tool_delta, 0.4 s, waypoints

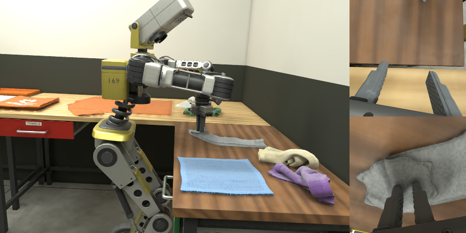R 138 357 1306, -1 100 1, 53 1 -85, 15. L 178 265 1564, -8 88 -46, -98 0 19, 55. Base. Camera 1184, 1 22 97, 100 -5 0

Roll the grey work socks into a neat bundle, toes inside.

R500497499498500499505 L500500500 B500500500
